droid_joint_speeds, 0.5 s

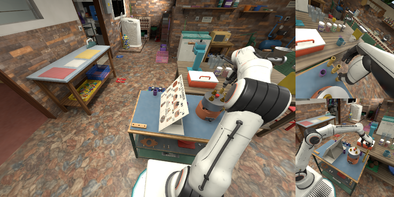R joints 26 28 70 -40 56 32, 719 -381 270, 9 -1 -100, 48 -87 5, 53, tips 21 29 176, 34 103 178, 9 104 178, -14 57 94, -30 55 85. Torso joints 420. Base. Camera 23 165 730, 70 9 -71, 13 -99 0

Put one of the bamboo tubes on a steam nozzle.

[-0.07, 0.62, -0.65, -0.29, 0.05, 0.10, 0.61, 0.000, 0.000, 0.000, 0.000, 0.000, 0.000, 0.000, 0.000, 0.000, 0.000, 0.000, 0.000, 0.000, 0.000, 0.000, 0.000, 0.000, 0.000, 0.000]
